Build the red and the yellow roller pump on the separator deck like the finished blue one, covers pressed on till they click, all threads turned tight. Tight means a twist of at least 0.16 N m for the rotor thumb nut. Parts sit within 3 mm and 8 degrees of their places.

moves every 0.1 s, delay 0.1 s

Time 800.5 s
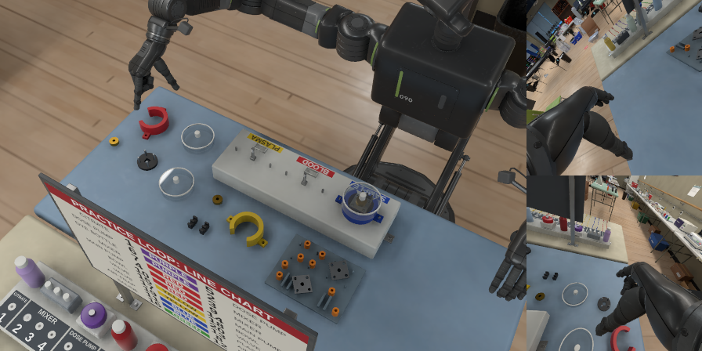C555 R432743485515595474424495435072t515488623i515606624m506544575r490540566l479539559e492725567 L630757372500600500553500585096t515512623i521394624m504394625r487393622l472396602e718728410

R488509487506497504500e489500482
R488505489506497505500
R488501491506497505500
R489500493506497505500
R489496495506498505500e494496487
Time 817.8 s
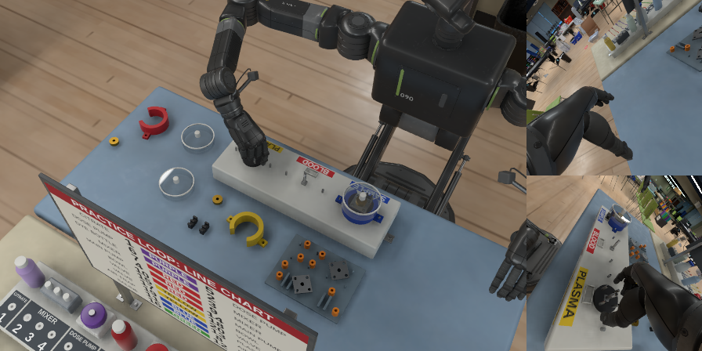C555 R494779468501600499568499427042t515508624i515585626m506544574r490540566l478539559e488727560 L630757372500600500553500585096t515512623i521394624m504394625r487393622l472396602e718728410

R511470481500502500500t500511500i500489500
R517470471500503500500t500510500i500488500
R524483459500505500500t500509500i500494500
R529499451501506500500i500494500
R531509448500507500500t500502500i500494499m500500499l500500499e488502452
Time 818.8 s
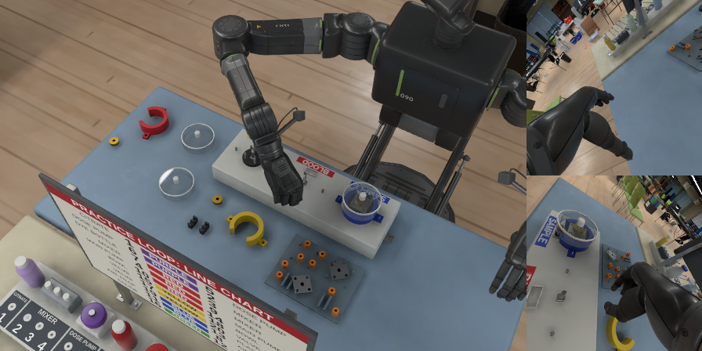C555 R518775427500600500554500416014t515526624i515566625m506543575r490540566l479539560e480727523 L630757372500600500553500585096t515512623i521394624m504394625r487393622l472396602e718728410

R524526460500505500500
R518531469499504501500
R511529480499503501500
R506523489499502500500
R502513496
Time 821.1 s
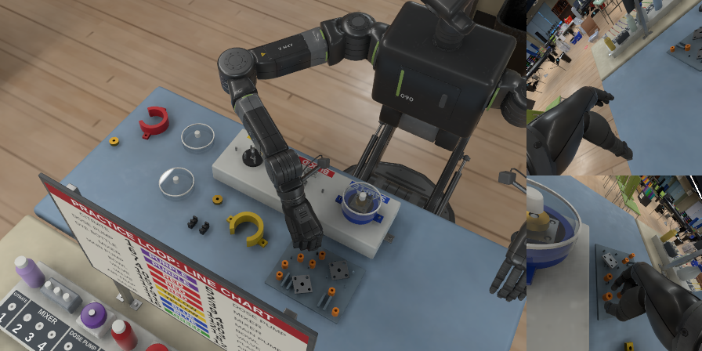C555 R529793408500600500548500412013t515527624i515567625m506543575r490540566l478539560e485735499 L630757372500600500553500585096t515512623i521394624m504394625r487393622l472396602e718728410

R500506501e501499498
Re500497499
hold
hold
hold
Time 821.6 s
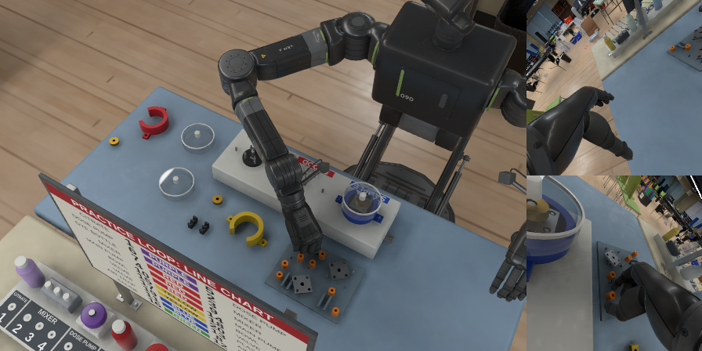C555 R529796408500600500548500412013t515527624i515567625m506543575r490540566l478539560e485735499 L630757372500600500553500585096t515512623i521394624m504394625r487393622l472396602e718728410

Rt500505500i500495500
hold
Rt500505500i500495500
Rt500504500i500495500
Rt499504500i500495500
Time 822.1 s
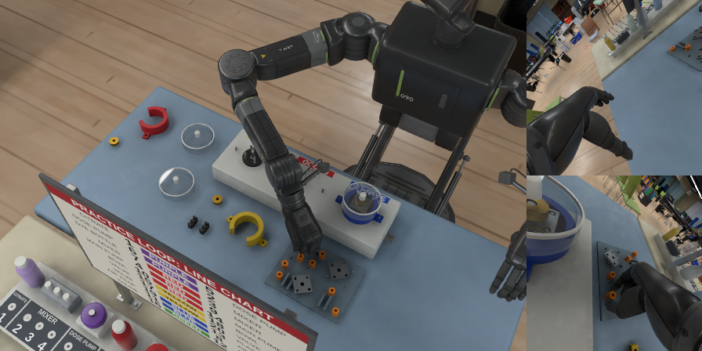C555 R529795408500600500548500412006t515532624i516562625m506543575r490540566l478539560e485735499 L630757372500600500553500585096t515512623i521394624m504394625r487393622l472396602e718728410

Rt500504500i501495500
Rt500503499i500496499m500500499l501500499
Rt501507497i501493497m500500497r500500497l501500497
hold
Rt501510498i501492498m500500497r500500497l501500497
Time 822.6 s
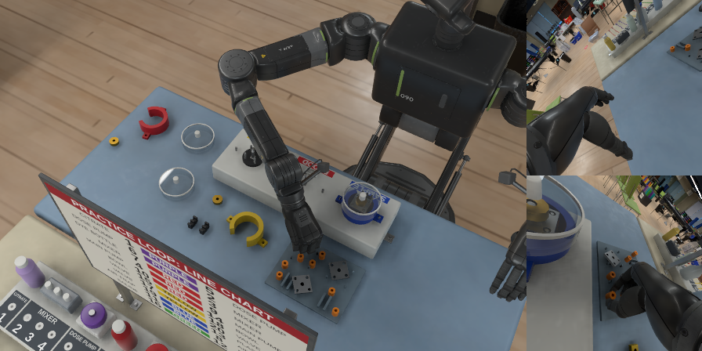C555 R529795408500600500548500412003t515533624i516559625m506544573r490540564l479539558e485735499 L630757372500600500553500585096t515512623i521394624m504394625r487393622l472396602e718728410

Rt501509498m500500497r500500497l501500497
Rm500500497
Ri501491497m500500497r500500497l500500498
R500498501
R498489504m500500497r500501498l500501498
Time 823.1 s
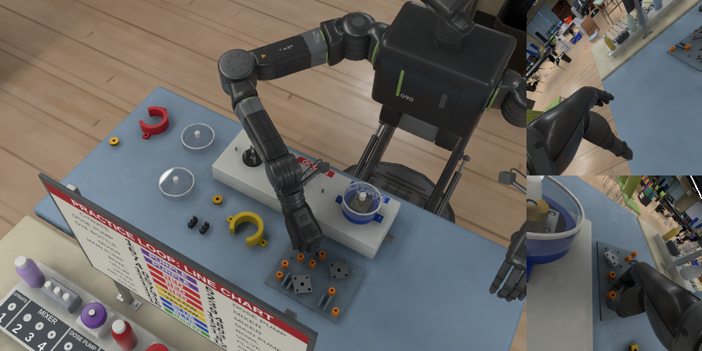C555 R529795408500600500548500412003t515534624i516559626m506544569r490540560l479539554e485735499 L630757372500600500553500585096t515512623i521394624m504394625r487393622l472396602e718728410

R496478509
R491469519
R487466530m500501498r500501499l500501499
R482466539
R480468545
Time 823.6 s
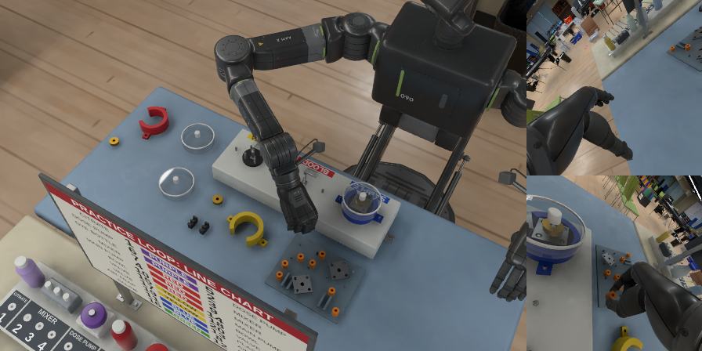C555 R525783417500600500548500412003t515534624i516559626m506545565r490541558l479541552e482731507 L630757372500600500553500585096t515512623i521394624m504394625r487393622l472396602e718728410

R477475549r499501499
R476483552501500500500e500492556
R475490555e504494561
R474492556e509496560
R474494556
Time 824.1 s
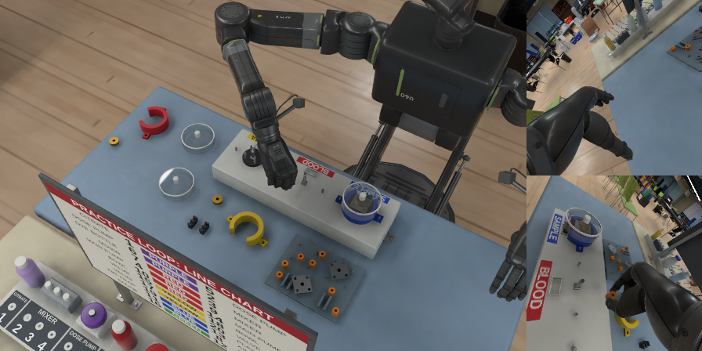C555 R513773443500600500547500412003t515534624i516559626m506545565r490542557l478541552e481726535 L630757372500600500553500585096t515512623i521394624m504394625r487393622l472396602e718728410

R475493554
R477494550
R480496543
R486502531
R492508518
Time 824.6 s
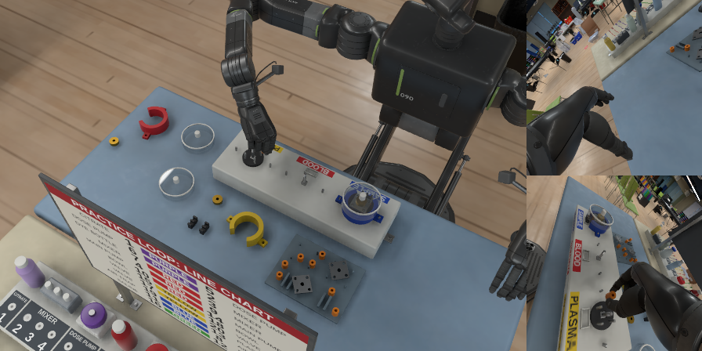C555 R501771468500600500547500412003t515534624i516559626m506545565r490542557l478541552e490726563 L630757372500600500553500585096t515512623i521394624m504394625r487393622l472396602e718728410

R497508508
R499503502
hold
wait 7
R501499499
hold
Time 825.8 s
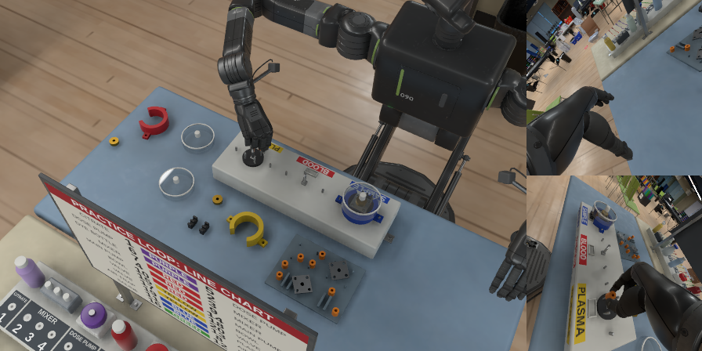C555 R500773471500600500548500412003t515534624i516559626m506545565r490542557l478541552e492726567 L630757372500600500553500585096t515512623i521394624m504394625r487393622l472396602e718728410

hold
hold
R500501500
R499503500
R498505499
R499505499
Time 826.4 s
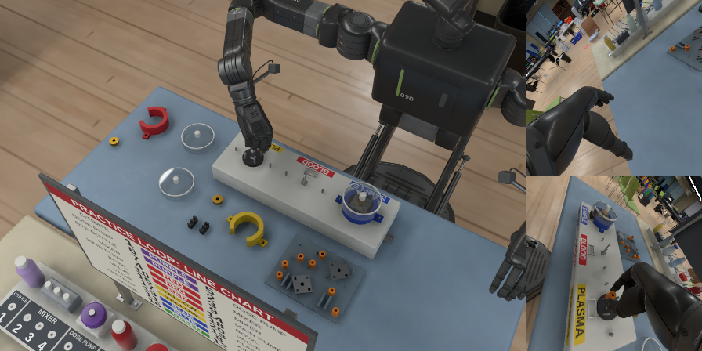C555 R500774470500600500548500412003t515534624i516559626m506545565r490542557l478541552e492726567 L630757372500600500553500585096t515512623i521394624m504394625r487393622l472396602e718728410

R500505500t502509498i501492498
R501505501
R501506501
R500506500
R500505500
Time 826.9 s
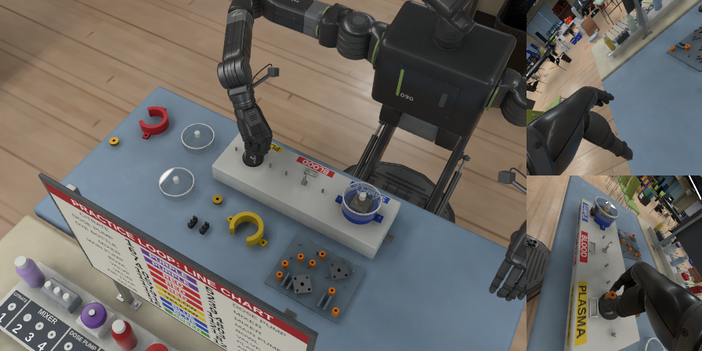C555 R499777470500600500548500412003t516534625i516559626m506545565r490542557l478541552e492726566 L630757372500600500553500585096t515512623i521394624m504394625r487393622l472396602e718728410

R500505500
R501505500
R500506500
R500504500
hold
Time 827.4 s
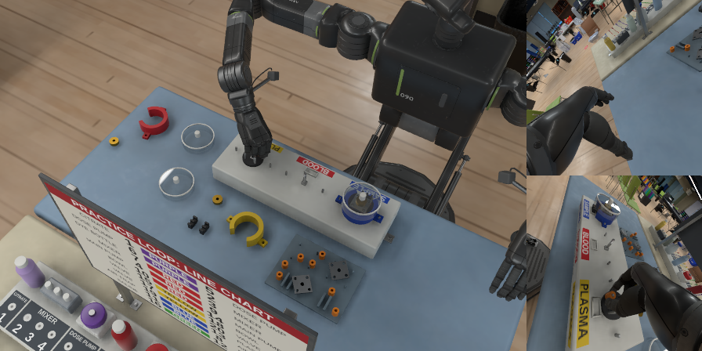C555 R499780470500600500548500412003t516534625i516559626m506545565r490542557l478541552e492726566 L630757372500600500553500585096t515512623i521394624m504394625r487393622l472396602e718728410

hold
Rt501504499i501496499
R501499500t501500500i500499500
Rt500499500i500501500
Rt500499500i500502500
Rt500498500i500503500
R500498500t500497500i499503500
Rt500493499i499507499m500500502r500499502l500499502
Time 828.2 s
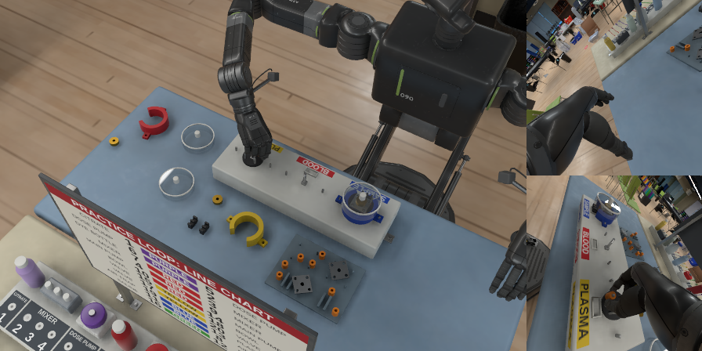C555 R499781470500600500548500412007t516531625i516562626m506545565r490542557l478541552e492726566 L630757372500600500553500585096t515512623i521394624m504394625r487393622l472396602e718728410

R500496500t499496499i499505499m500501504r500499504l500499504
R501488500m500499506l500499503
R502478496499501500500i500501500m500500504
R507472481499503500500r500500502l501500502
R512475465500504500500m500500502
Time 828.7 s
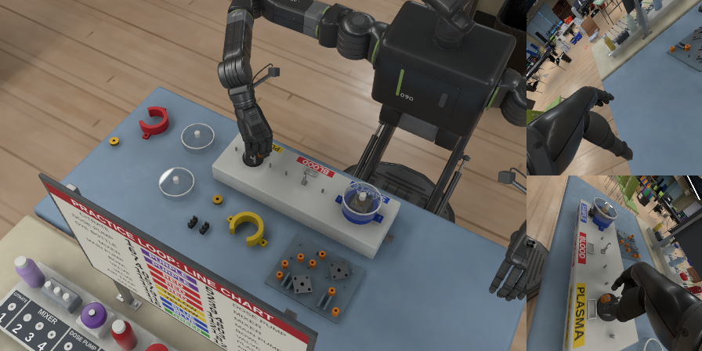C555 R500774469500600500546500411015t515527624i515567625m507545570r490541561l478540555e492726566 L630757372500600500553500585096t515512623i521394624m504394625r487393622l472396602e718728410

R517490451501505500500i500499500r500500502
R519507443500506500500r500500502l500500502e479500445
R521516441500506500500m500500502r500500502
R521516441499506501500r500500502
R522517442499506501500l501500501
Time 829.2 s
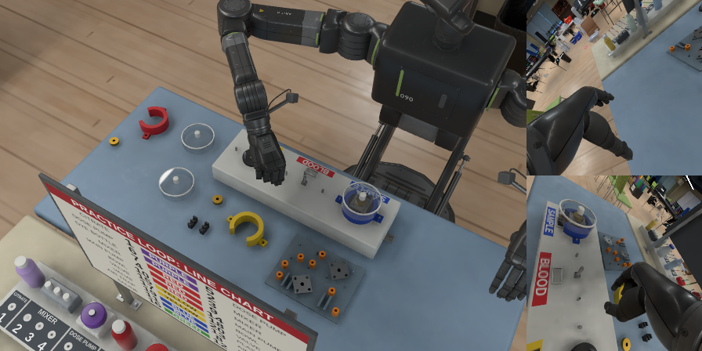C555 R509774442500600501538501408014t515527624i515567625m507544573r490541564l478540559e482726542 L630757372500600500553500585096t515512623i521394624m504394625r487393622l472396602e718728410

R521517442499507500500m499499501r500499501
R520517442499507500500l501499501
R521517442499506500500
R520516446499506501500e511505444
R517516453499505501500e514504450
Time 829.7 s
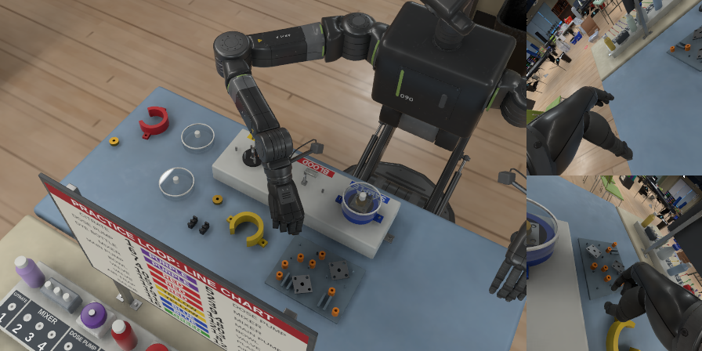C555 R520783411501600501528500404014t515527624i515567625m506543574r490540566l479539560e482730510 L630757372500600500553500585096t515512623i521394624m504394625r487393622l472396602e718728410

R511516467499504501500
R506517482
R501511494
hold
hold
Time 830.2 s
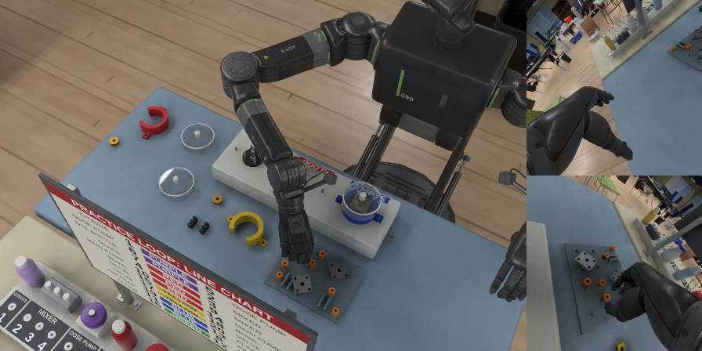C555 R524790399500600500523500403014t515527624i515567625m506543574r490540566l479539560e487733494 L630757372500600500553500585096t515512623i521394624m504394625r487393622l472396602e718728410

hold
hold
hold
R500499501
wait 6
R500504501
R501510501
R501513501
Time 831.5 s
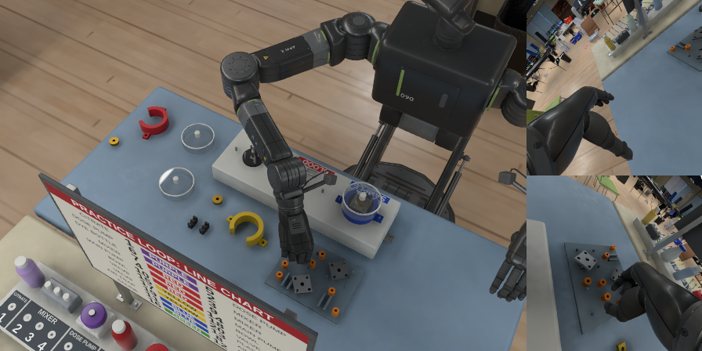C555 R524791399500600500523500403014t515527624i515567625m506543574r490540566l479539560e487733494 L630757372500600500553500585096t515512623i521394624m504394625r487393622l472396602e718728410

R501510501
R500506501
hold
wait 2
Rt500504500i500495500
hold
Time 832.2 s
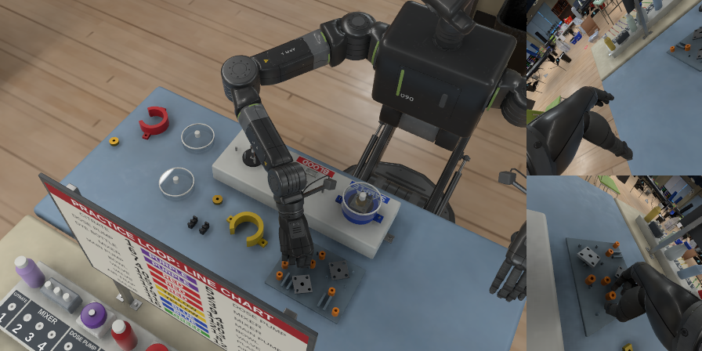C555 R524795399500600500523500403014t515527624i515567625m506543574r490540566l479539560e487736494 L630757372500600500553500585096t515512623i521394624m504394625r487393622l472396602e718728410

Rt500504500i500495500
Rt500504500i501495500
Ri501495500
Rt500504500i501495500
Rt500502499i500497499
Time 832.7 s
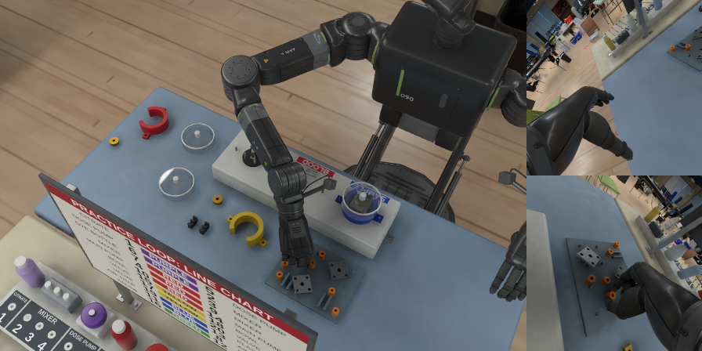C555 R524795399500600500523500403005t515532624i516560626m506543574r490540566l479539560e487736494 L630757372500600500553500585096t515512623i521394624m504394625r487393622l472396602e718728410

Rt501506498i501493497m500500498r500501498l500500498
Rt501507498m501500497r500500497
Rt501508498i501493498l501500497
Rm500500497r500500497
Rm500500497r500500497l501501497
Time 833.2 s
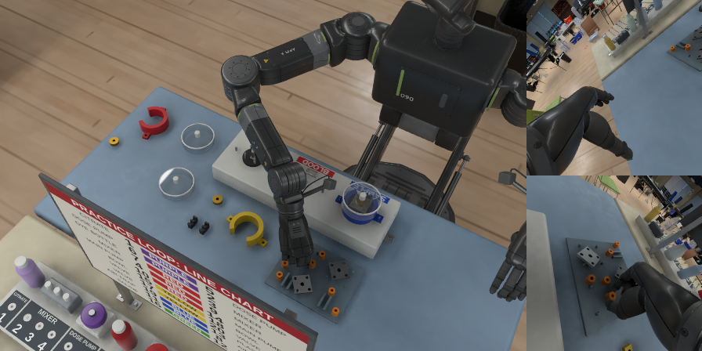C555 R524795399500600500523500403004t515532624i516558625m507543572r490540563l479539558e487736494 L630757372500600500553500585096t515512623i521394624m504394625r487393622l472396602e718728410

Rm500500497
R500497501m500500497r500500497l500500498
R499488504m500500497l500500498
R496477509
R488474523m500501498r500501498l500501499
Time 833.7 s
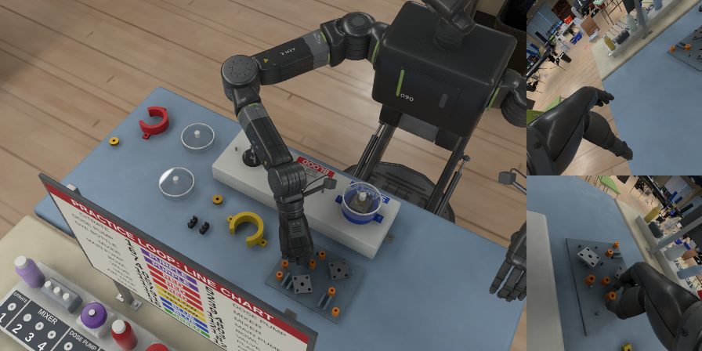C555 R524794399500600500523500403004t515532624i516558625m506544567r490540559l479539554e487735494 L630757372500600500553500585096t515512623i521394624m504394625r487393622l472396602e718728410

R480477539
R474479550500501499500e486487553
R472478555m500500499r500502499l500501499
R473478555
R473479555
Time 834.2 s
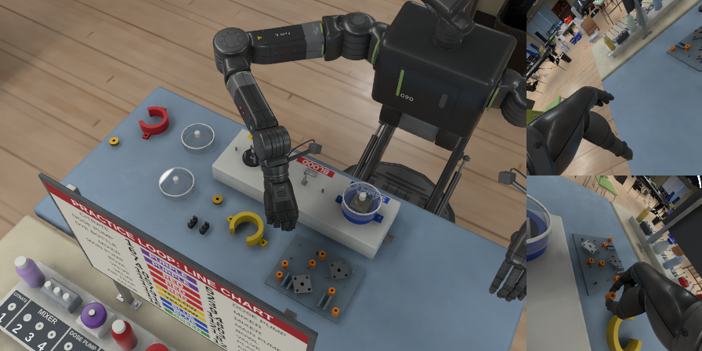C555 R514782418500600499522499402004t515532624i516558625m506545565r490541558l478540553e481729516 L630757372500600500553500585096t515512623i521394624m504394625r487393622l472396602e718728410

R472478555
R472479556
R472479556
R473482555
R473490552
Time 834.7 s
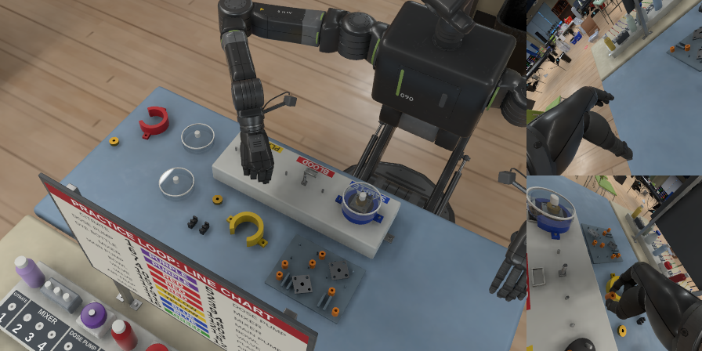C555 R500771447500600499522499403004t515532624i516558625m507545565r490542557l478541552e484726547 L630757372500600500553500585096t515512623i521394624m504394625r487393622l472396602e718728410

R476500547
R483509534
R490512520
R495508508
R499503503t502508498
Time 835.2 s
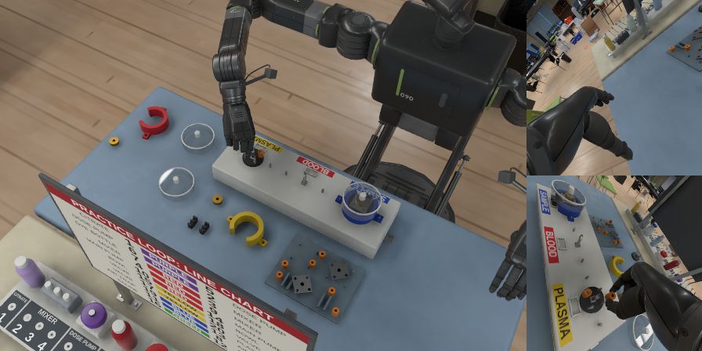C555 R490772467500600499522499403004t515532624i516558625m507545565r490542557l478541552e492726566 L630757372500600500553500585096t515512623i521394624m504394625r487393622l472396602e718728410

hold
hold
R500499500
hold
hold
hold
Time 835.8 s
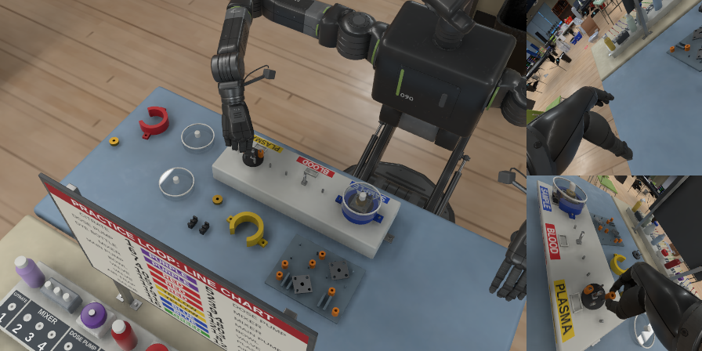C555 R489773468500600500522500403004t515533624i516558626m507545565r490542557l478541552e492726567 L630757372500600500553500585096t515512623i521394624m504394625r487393622l472396602e718728410

hold
hold
R501500499
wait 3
R500500501
R500502502
R500504502
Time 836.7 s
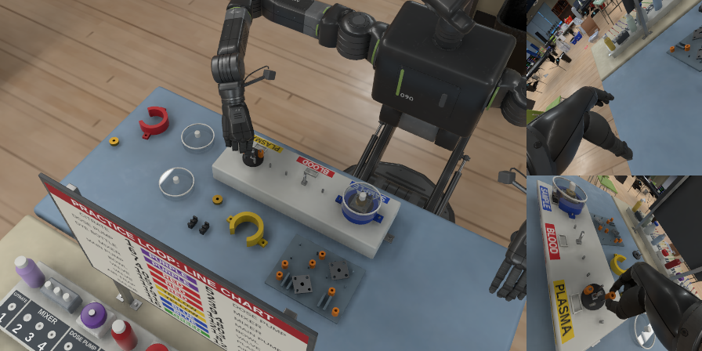C555 R489773467500600500522500403004t515533624i516558626m507545565r490542557l478541552e492726567 L630757372500600500553500585096t515512623i521394624m504394625r487393622l472396602e718728410

R500505501
R500505500
R500506500
R500506500
R500505500
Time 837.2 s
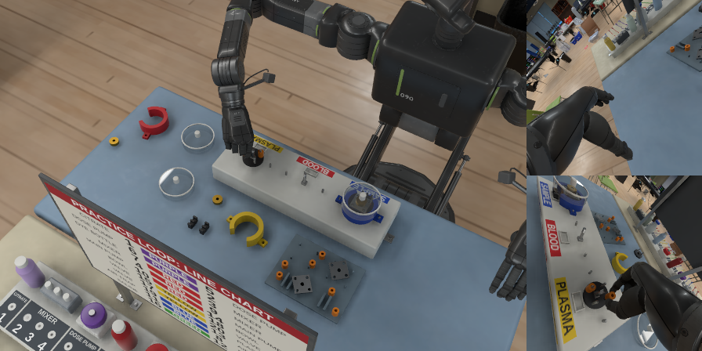C555 R489777468500600500522500403004t515533624i516558626m507545565r490542557l478541552e492726567 L630757372500600500553500585096t515512623i521394624m504394625r487393622l472396602e718728410

R500505500
R501505500
R501505500
R501505500
R500504500
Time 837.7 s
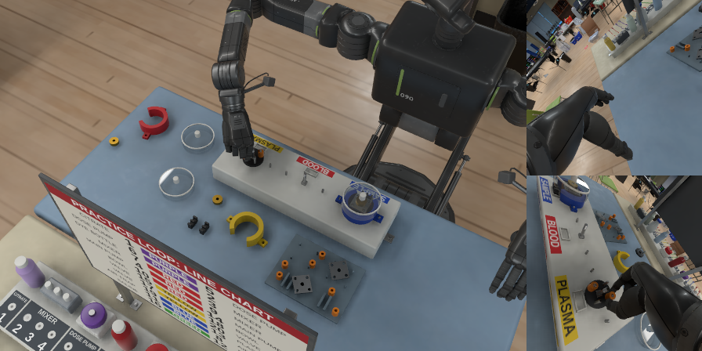C555 R489780468500600500522500403004t515532624i516558625m507545565r490542557l478541552e492726567 L630757372500600500553500585096t515512623i521394624m504394625r487393622l472396602e718728410

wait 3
Rt501504499i500497499
Rt501500500i500499500
R501498501t500499500i500501500
Rt500498500i500502500
Rt500498500i500502500
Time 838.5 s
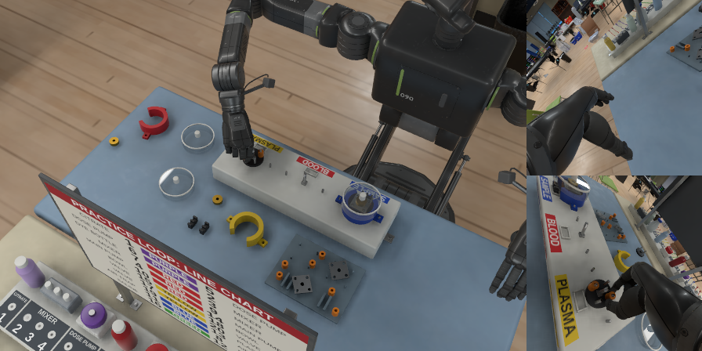C555 R489780468500600500522500403006t516531624i516559626m507545565r490542557l478541552e492726567 L630757372500600500553500585096t515512623i521394624m504394625r487393622l472396602e718728410

R500497499t500497500i500503500
R500489496500501500500t500492500i499510500m500499503r500499502l500499502
R499480489500502500500t500487500i499515500m500498504r500500504l500499504
R497476473500505500500t500483500i499518500m500498505r500499504l500499503
R496479457500508500500t500482500i500518500m500500506
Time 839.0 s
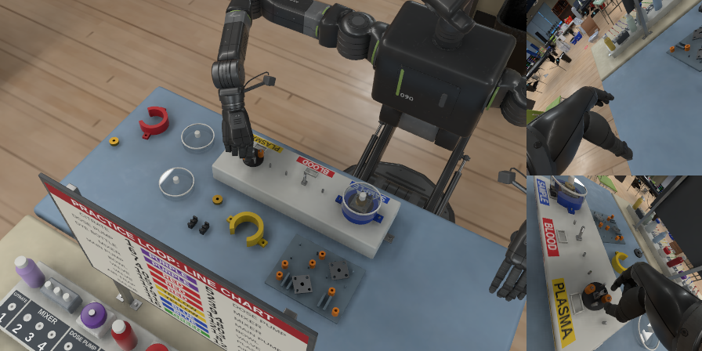C555 R489776466500600500521500402018t515523624i515569626m507543567r490542559l478540554e491726565 L630757372500600500553500585096t515512623i521394624m504394625r487393622l472396602e718728410

R495491445500510500500i500513500m500501505r500500502l500500502e479499451
R495504439500511501500t500494500m500501504r500500502e481497445
R494510437499511501500
R495513437499512501500r499500502l501500502
R494513438499512501500
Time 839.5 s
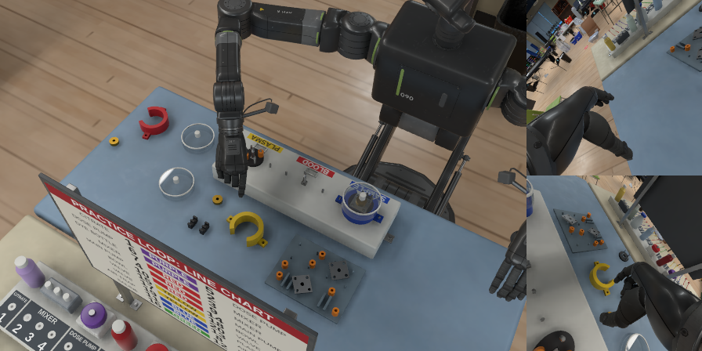C555 R486774438500600500504500400045t515506624i515588626m507543574r490541563l478540557e482726540 L630757372500600500553500585096t515512623i521394624m504394625r487393622l472396602e718728410

R494513438499512501500r500500502e499503439
R494513437499512501500l500499501e503502438
R495513438499511501500r500499501e508504438
R494514437499511501500e514507437
R494512439499512501500r500499501e520506438
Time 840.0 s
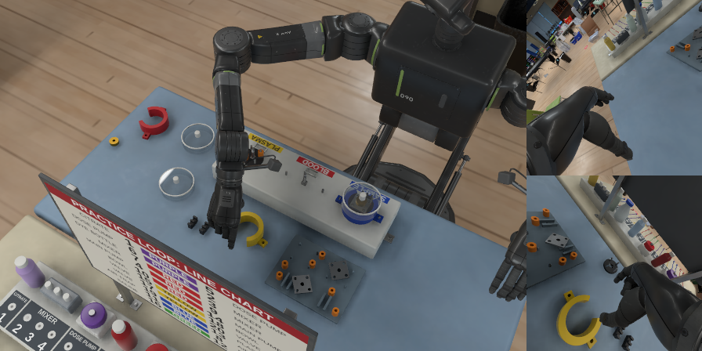C555 R483781406500600500484500401045t515506624i515588626m507543574r490541565l478539559e482728508 L630757372500600500553500585096t515512623i521394624m504394625r487393622l472396602e718728410

R495512443499511501500e525507440
R495512449499510501500e528508446
R495510462498508501500
R497511476499505501500
R497506490
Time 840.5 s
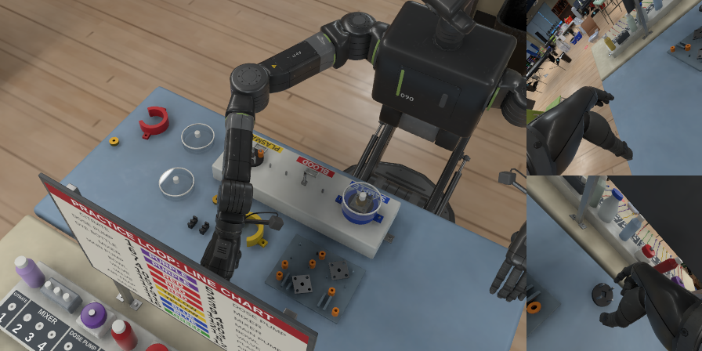C555 R481787378500600499466499406045t515506624i515588626m507543574r490540566l478539559e494731480 L630757372500600500553500585096t515512623i521394624m504394625r487393622l472396602e718728410

R499502497
hold
hold
hold
hold
hold
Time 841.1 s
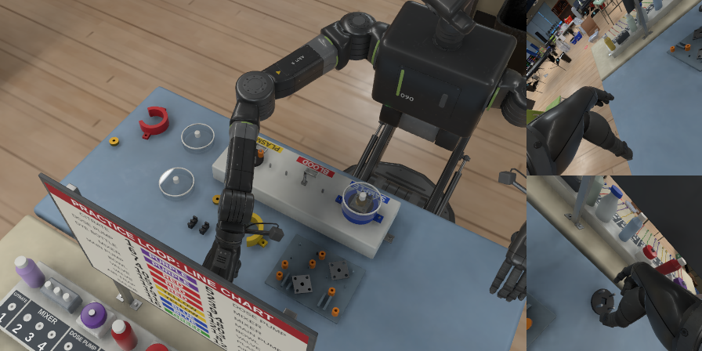C555 R480789375499600499465499406045t515506624i515588626m507543574r490540566l478539559e497733476 L630757372500600500553500585096t515512623i521394624m504394625r487393622l472396602e718728410

hold
R499499502
hold
R499498502
hold
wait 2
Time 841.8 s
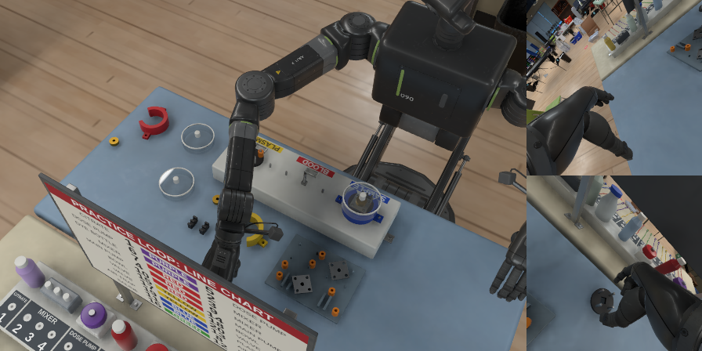C555 R480789375499600499465499406045t515506624i515588626m507543574r490540566l478539559e496733476 L630757372500600500553500585096t515512623i521394624m504394625r487393622l472396602e718728410

R500500502
R499501502
R499503502
R498504502
R499505502
R499505502
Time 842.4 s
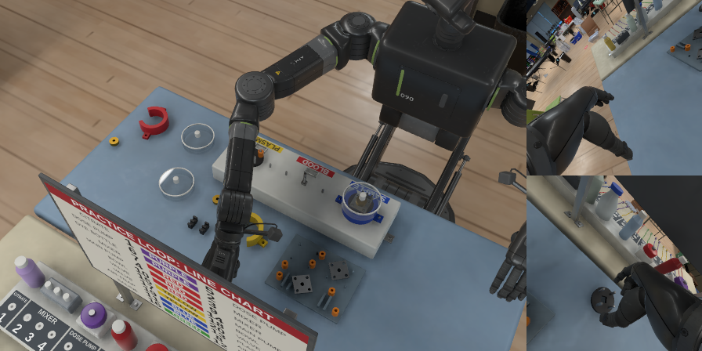C555 R479790375499600499465499406045t515506624i515588626m507543574r490540566l478539559e496733477 L630757372500600500553500585096t515512623i521394624m504394625r487393622l472396602e718728410

R499504502
R499504502
R500504501
R500504501
R500504501
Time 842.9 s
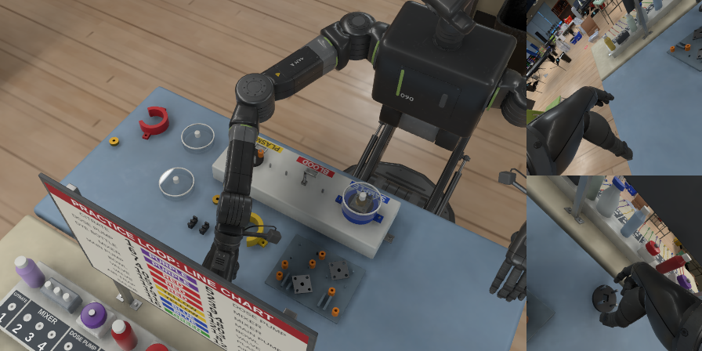C555 R479793375499600499465499406045t515506624i515588626m507543574r490540566l478539559e496735477 L630757372500600500553500585096t515512623i521394624m504394625r487393622l472396602e718728410

R500505501
R500505501
R500505502
R500504502
R500504501
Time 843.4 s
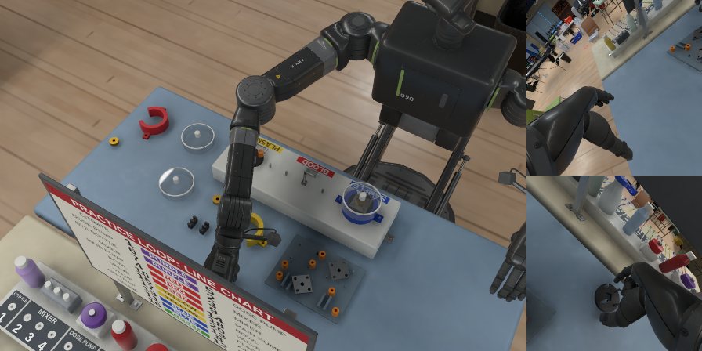C555 R479796376499600499465499406045t515506624i515588626m507543574r490540566l478539559e497736476 L630757372500600500553500585096t515512623i521394624m504394625r487393622l472396602e718728410

R500504501
R500505501
R500504501
R500499501
hold
